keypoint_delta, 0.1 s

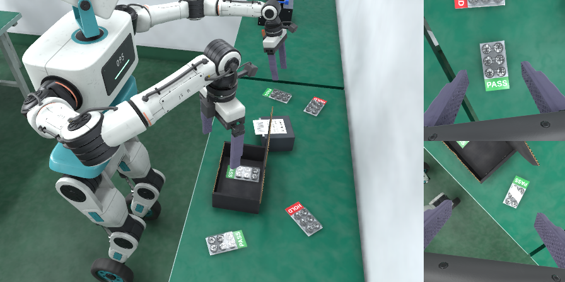R 20 669 632, 0 100 0, 49 0 -87, 128. L 276 876 1247, 23 97 -13, -49 0 -87, 82. Base. Camera 1004, 0 72 70, 100 0 0

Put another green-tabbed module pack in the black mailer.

R500500500 L500505499501499500501499500 B500500500
